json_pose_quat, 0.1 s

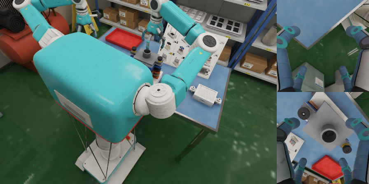R 420 -23 308, 0 0 -100, -8 100 0, 102, tips 0 -58 123, 57 0 123, 0 58 123, -57 0 123. L 281 356 273, 0 0 -100, 18 -98 0, 102, tips 0 58 123, 58 0 123, 0 -58 123, -58 0 123. Base. Camera -266 -366 836, 53 31 -79, 57 -82 6
{"right": {"position": [0.420, -0.023, 0.308], "rotation": [0.000, -0.041, 0.999, 0.001], "gripper": 0.102, "thumb": [0.000, -0.058, 0.123], "index": [0.057, 0.000, 0.123], "middle": [0.000, 0.058, 0.123], "ring": [-0.057, 0.000, 0.123]}, "left": {"position": [0.281, 0.356, 0.273], "rotation": [0.000, 0.996, 0.091, -0.002], "gripper": 0.102, "thumb": [0.000, 0.058, 0.123], "index": [0.058, 0.000, 0.123], "middle": [0.000, -0.058, 0.123], "ring": [-0.058, 0.000, 0.123]}, "base": [0.000, 0.000, 0.000]}

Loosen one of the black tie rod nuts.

{"right": {"position": [0.422, -0.057, 0.294], "rotation": [0.000, -0.087, 0.996, 0.000], "gripper": 0.088, "thumb": [0.000, -0.053, 0.123], "index": [0.046, 0.000, 0.123], "middle": [0.000, 0.046, 0.123], "ring": [-0.046, 0.000, 0.123]}, "left": {"position": [0.299, 0.318, 0.274], "rotation": [0.000, 0.979, 0.203, -0.001], "gripper": 0.088, "thumb": [0.000, 0.053, 0.123], "index": [0.046, 0.000, 0.123], "middle": [0.000, -0.046, 0.123], "ring": [-0.046, 0.000, 0.123]}}
